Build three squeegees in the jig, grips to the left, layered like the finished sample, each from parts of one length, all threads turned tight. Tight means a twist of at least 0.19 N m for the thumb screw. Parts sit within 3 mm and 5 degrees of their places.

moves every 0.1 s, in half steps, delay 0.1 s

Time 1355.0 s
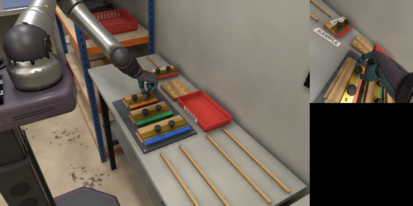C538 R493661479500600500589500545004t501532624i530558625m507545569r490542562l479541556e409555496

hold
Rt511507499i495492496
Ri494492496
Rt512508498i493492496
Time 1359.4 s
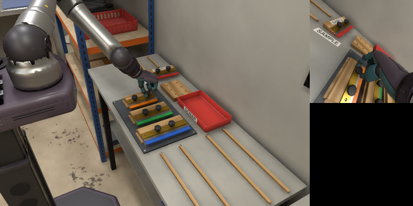C538 R493661480500600500589500545003t503533624i526559625m507545569r490542562l479541556e409555496

Rt515508498i494491496
Rt515509497i495490496
Rt515510497i496490496
Rt510509497i498490496
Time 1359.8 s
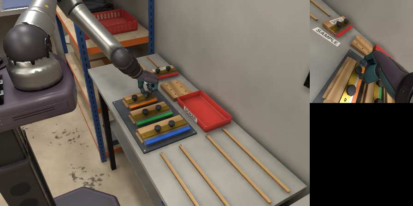C538 R493661479501600500589499545007t507531623i518561625m507545569r490542562l479541556e409555496

R496498501501500502500t509502499i499497498
Rt508494501i499505500
Rt508491501i499507500
Rt506493501
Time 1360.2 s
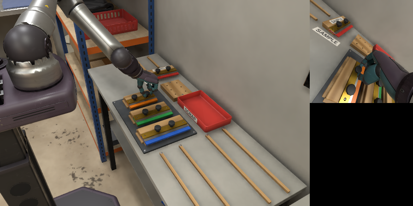C538 R493661479500600500589500545012t512528623i516563624m507545569r490542562l479541556e409555496

hold
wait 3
Rt499501501i499502501m499500502r500500502l500499501
Rt499502501l500500502
R499500498t499500501i500503501l500500502
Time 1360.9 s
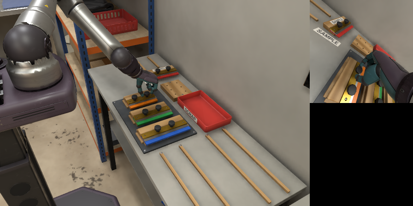C538 R493661479500600500589500545019t516523624i515568625m507545570r490542563l479541556e409555496

R497500499500506500500t500499500i500502500m500500502r500499501l500500502
R496500501500516500500r500499501
R496500501500516500500l500499501
Rm500499501r500499501
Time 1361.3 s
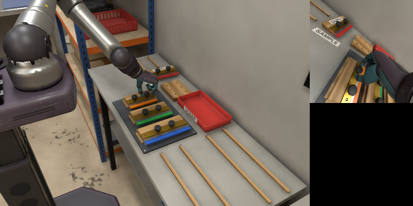C538 R492661479500600500591500542021t515523625i515571625m506545572r490541565l478540558e408554496

hold
Rm500499501l501499501
Rm500499501
Rt500504500i500497500
Rt500506500i500495500
hold
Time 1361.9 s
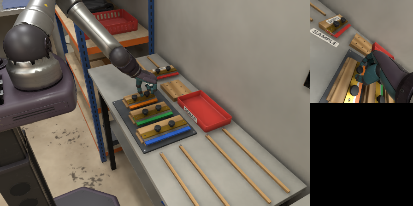C538 R492661480500600500593500538019t515523625i515571625m506543574r490540566l479539560e408553496

Rt500505500i500495500
Rt500500499i500495500
Ri500495500
Rt500505499i500496499
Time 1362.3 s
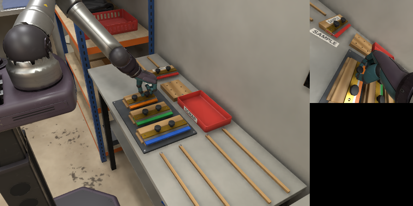C538 R492661480500600500593500538012t515527625i515566626m506543574r490540566l479539560e408553496

Rt502524493i503480493m500500498r500500498l500501498
Rt504539484i506466483m500500497r500500497l500500497
Rt506545477i509460477m500500497
Rt505543478m500500497r500500497l501500497
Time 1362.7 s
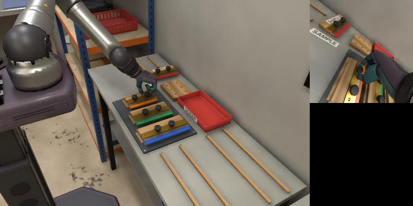C538 R492661480500600500593500538009t516529624i515563625m506543572r490540564l479539558e408553496

Ri508460476m500500497r500500497
Rm500500497l501501498
Rm500500497r500500497l500500498
hold
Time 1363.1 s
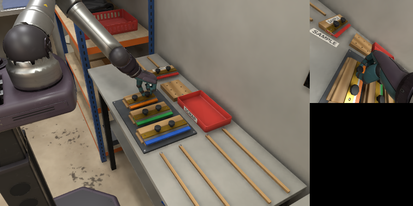C538 R492661480500600500593500538008t516530624i515563625m507543568r490540561l479540555e408553496

R499500498500508500500m500500497r500501497l500500498
R499500498500518500500e489494498
R499500498500526500500m500500497l500501498e477498498
R499502498500530500500
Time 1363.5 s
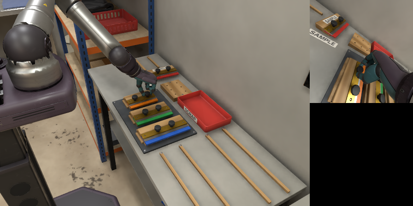C538 R492661480500600500595500532008t514530624i515563625m507544565r490541558l479540553e407552496

R499502496499530498500m500501498r499501499l500501499e479498497
R499500496499530498500e481496496
R499500496500530500500t510542478i508460477m500501499l500501499e488492496
R499500496500530500500r500501499
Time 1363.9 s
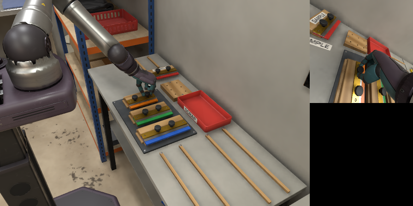C538 R492661480500600500599500514008t511531624i516563625m507544563r490541557l478541551e404551495

R499502496500528500500
R499502496500526500500
R499500496500522500500t514542478r500501499
R498500494500518500500
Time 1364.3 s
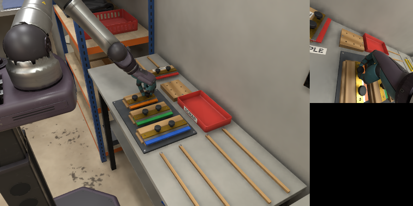C538 R492661480500600500600500497008t508531623i517563625m507545563r490542556l478541551e405547494

R498500494500514500500t516542477
R498500494497512499500
R498500494498510501500t517542478
R498500494500508500500
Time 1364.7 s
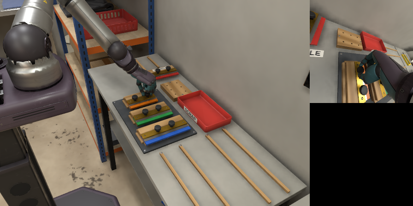C538 R492661480500600500599500489007t508531623i517563625m507545563r490543556l478541551e408543493

R498500494500506500500t518542477
R498500494500506500500
hold
hold
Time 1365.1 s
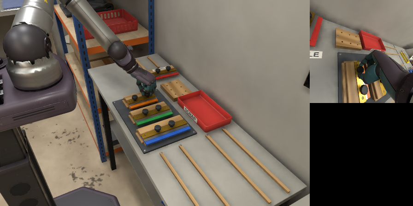C538 R492661480500600500599500485008t510531623i517563625m507545563r490543556l478541551e409542493

Rt518543477i507461478
hold
hold
R498500497500510500500
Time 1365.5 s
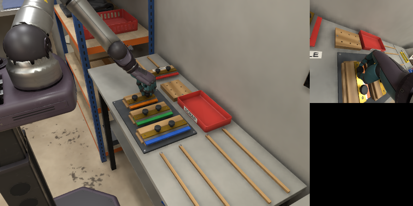C538 R492661480500600500599500485008t512531624i517563625m507545563r490543556l478541551e409542492

R498502497500518500500
R499502498500526500500t516543476i508461478
R498502497500526500500e543466486
R498500497500526500500
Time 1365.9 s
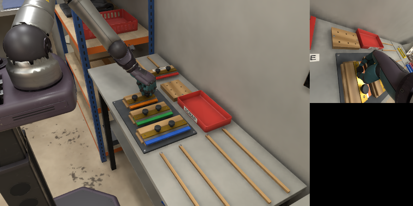C538 R492661480500600500597500475008t513531624i516563625m507545563r490543556l478541551e412539491

R499500498500522500500
R499500498500520500500
R499502498500516500500
R499502498500514500500
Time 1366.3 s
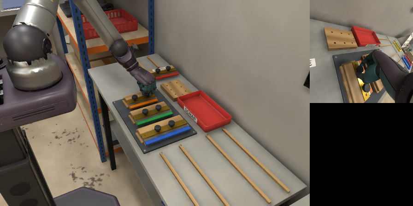C538 R492661479500600500593500463009t514531624i515564625m507545563r490543556l478541551e420534489

R499500498500510500500
R499502498500510500500
hold
hold
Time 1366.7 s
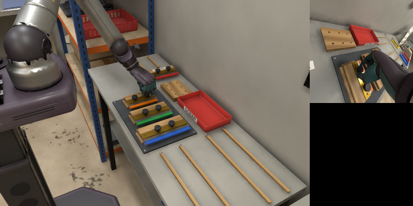C538 R492661479500600499591500458009t514531624i515564625m507545563r490543556l478541551e422533488

R499502498500504500500
hold
R499502498502504499500t516543476i509461479
hold
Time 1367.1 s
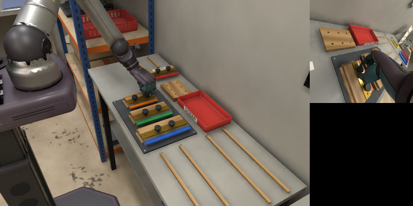C538 R492661479500600499590499457009t514530624i515564625m507545563r490543556l478541551e423532488

hold
R499502498500504500500
hold
hold
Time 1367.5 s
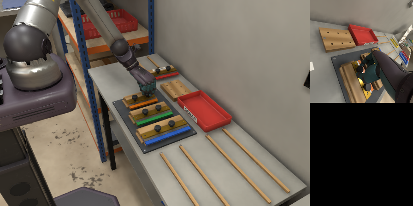C538 R492661479501600500590499457009t515530624i515564625m507545563r490543556l478541551e423533488

hold
R499498498500500500500
hold
hold
hold
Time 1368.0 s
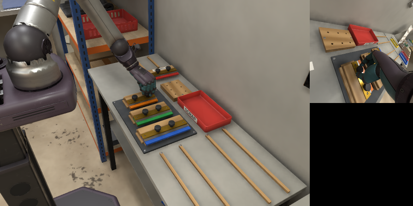C538 R492661479500600499590499457009t515530624i515564625m507545563r490543556l478541551e423532488

Rt510528489i504475490
Rt502505499i501495499
Rt500498500i500502500
Rt501496500i500504500
Rt501490500i500508500m500500502r500499501l500499501
Rt501490500i500509500m500499506r500499502
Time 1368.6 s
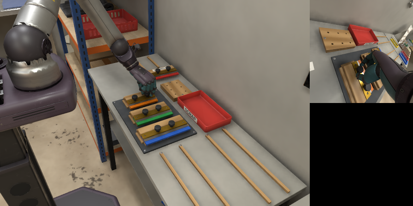C538 R492661480500600499590499457014t515527624i515567625m507545563r490543556l478541551e423532488

Rt500494500i500506500r500499505l500499504
Rt500499500i500501500m500500506r500499504l501499504
Rt500502500i500498500m500500506r500499507l501499506
hold
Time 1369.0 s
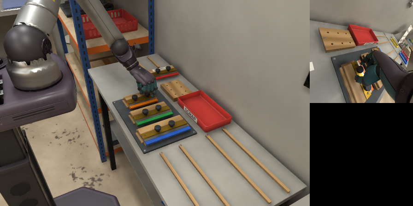C538 R492661480500600499590499456024t515520624i515574625m507544570r490541560l478540555e423532488

Rm499500503r500499505l500500503
Rr500500502l500500502
Rm500500501
Rm500500501
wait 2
R497482495500492500500
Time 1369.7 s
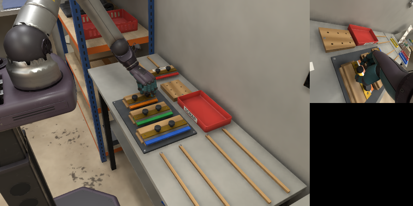C538 R492661480500600499590499456022t515521624i515573625m506544574r490540566l478539559e423532488

R491466494503480501500
R481464489503460501500
R472478482500442500500
R464490478500430500500e325620540
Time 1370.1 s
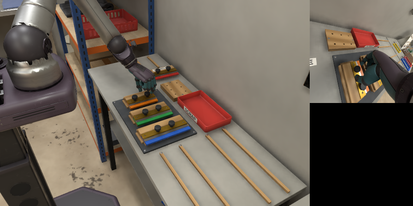C538 R490656479500600500596500471022t515521624i515573625m506544574r490541566l478539559e418530487

R461494480500424500500e324664534
R462494482502424499500
R465496482503424501500
R467504483503434501500
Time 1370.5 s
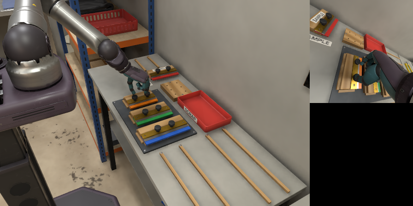C538 R483656475500600499599500516022t515521624i515573625m506544574r490541566l478539559e389554493

R474512486503448501500
R482512490502468499500
hold
hold
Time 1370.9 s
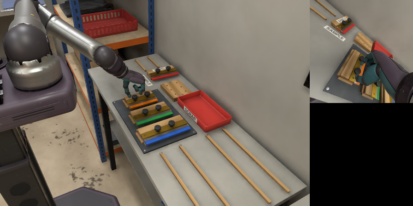C538 R479657473500600500590500544022t515521624i515573625m506544574r490541566l478539559e382574493

hold
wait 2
R499506498501504502500
R499512498501508502500
R499518498500508500500
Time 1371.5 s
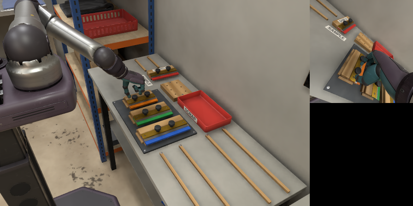C538 R479658473500600500590500544022t515521624i515573625m506544574r490541566l478539559e382575493

R501518497500508500500
R501514497
hold
hold
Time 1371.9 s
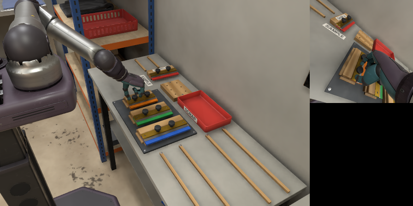C538 R479661473500600500592500540022t515521624i515573625m506544574r490541566l478539559e382576493

hold
R499498498t500504500i500496500
hold
R499496496t500504500i500496500
Rt500504500i500496500
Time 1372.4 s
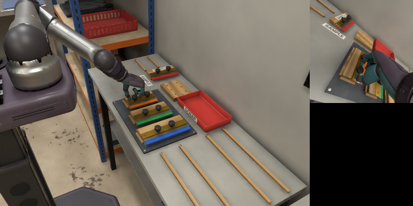C538 R479661473500600500592500540018t515524624i515570625m506544574r490541566l478539559e382576493

R501498497i500496500
Rt500504500i500496500
R499500498499510498500t500499500i500496500
R499502498499520498500i500496500
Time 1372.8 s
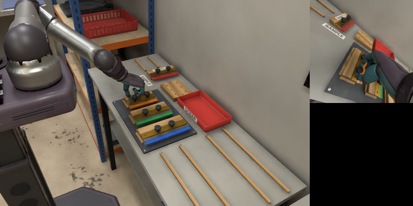C538 R479661473500600500592500540013t515527624i515566625m506544574r490541566l478539559e382576493

R499502498502528499500t500501500i500499500
R501502497500530500500t501518495i502484495m500500499r500500499l501500499
R501500497500530500500t503534487i505469486m500500497r500500497l501500497
R501500497500530500500t505544478i508460476
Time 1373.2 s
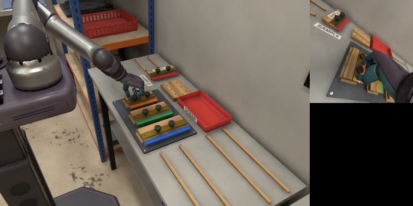C538 R479661473500600500597500526011t515527624i516564625m506544574r490541566l479539559e381570492

R499500496500530500500i508461477m500500497r500500497
R499500496500528500500t507543478i507460477m500500497r500500497l500500498
R499500496500526500500t509543478i507461477m500500497l500500498
R499500496500524500500t511543478m500500497r500500497l500501498
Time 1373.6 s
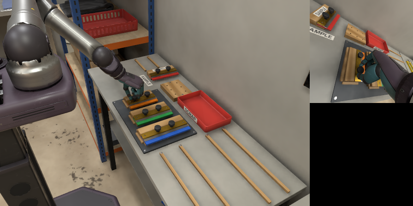C538 R479661473500600501600500508009t511530624i516562625m506544570r490540562l479539556e384560492

R499500496500522500500
R499500496500518500500t513542478m500500497r500501497l500501498
R499500496500514500500
R499500496498512501500t515543478i507461477m500500497r500501498l500501498
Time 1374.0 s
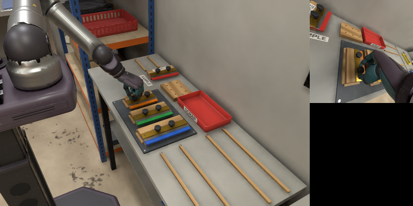C538 R479661473500600501600500495008t509530623i517562625m506544567r490541559l479540554e388552492

hold
R499500496500508500500t516542478i507461478m500501498r499501498l500501498
R498500494
R498500494500506500500e502496499
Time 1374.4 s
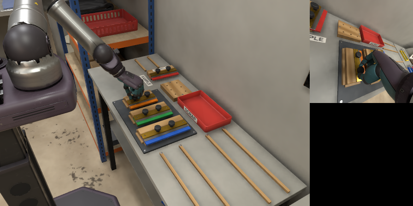C538 R479661473500600500599500490008t509530623i517562625m506544564r490542557l478542552e391549492

Rt517543477r500501500
hold
hold
hold
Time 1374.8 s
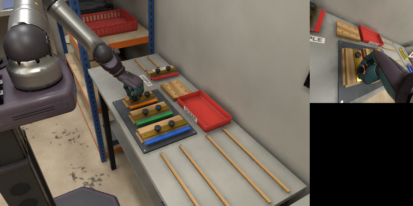C538 R479661473500600500599500488009t509530623i517562625m506545563r490542556l478542551e391548492

R499498498500500500500t518543477i507462478m500500499
hold
hold
Rt518544476
R499498498500500500500
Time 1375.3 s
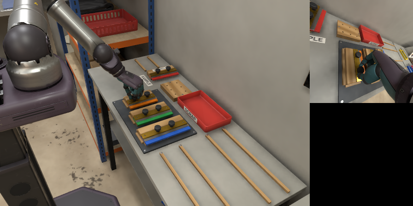C538 R479661474500600500599500488009t510530624i517562625m506545562r490543556l478542551e390548492

hold
Rt519544476
hold
hold
Rt509524492i502479492
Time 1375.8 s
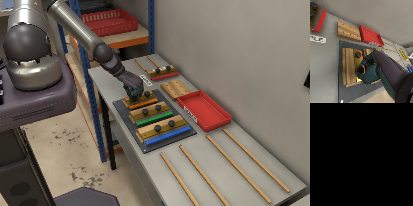C538 R479661474500600500599500489009t513530624i517562625m506545562r490543556l478542551e390549492

R496502493t485482506i500506502
Rt484466514i498519507
Rt485468510i498519506
Rt488470505i500519502m500500502r500499502l500499501
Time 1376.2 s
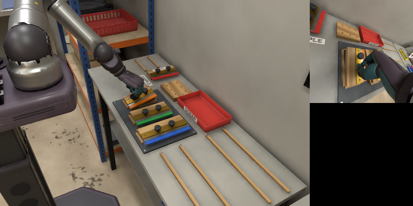C538 R479661474500600501599500488000t525548618i517555623m506545562r490543556l478542551e391548492

Rt489478502i499514501m500499507r500499504l501498505
Rt496489500i499507500m500498508l500499504
Rt501499500i499500500m500499508r500499507l501498504
Rt502504500m500500505r500499505l500499504
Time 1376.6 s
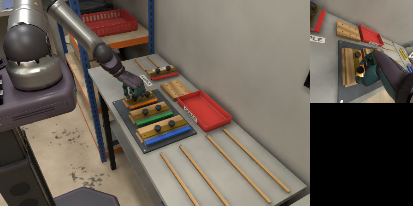C538 R479661473500600500599500488027t512517624i516575625m506543568r490542560l478540554e390548492

Rm500501503r500499505l501499504
Rt501503500m500500502r500500502
hold
Rt501501500m500500501r500500501l500500501
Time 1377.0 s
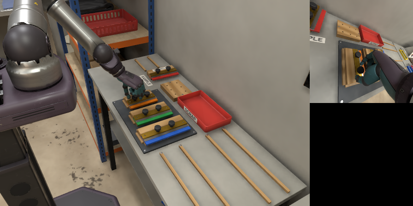C538 R479661473500600500599500488022t514521624i515573625m506543574r490541566l479539559e391548492

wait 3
R497470495500502500500
R492438491
R479404483
R463390476
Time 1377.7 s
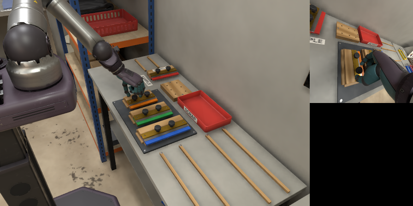C538 R478657473500600500599500488022t515521624i515573625m506543574r490540566l478539559e391542490

R446392468
R437402465
R437422465
R447440470e495410393
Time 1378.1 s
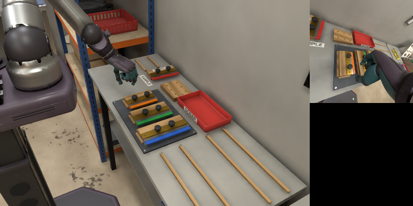C538 R470638469500600501599500487022t515521624i515573625m506543574r490540566l478539559e390516473

R465466480
hold
hold
hold
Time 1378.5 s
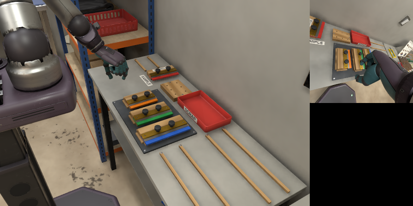C538 R463630465500600500599500487022t515521624i515573625m506543574r490540566l478539559e389504459

hold
hold
hold
hold
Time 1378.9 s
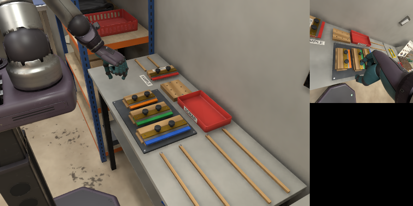C538 R463630465500600500599500487022t515521624i515573625m506543574r490540566l478539559e389504458

hold
hold
hold
hold
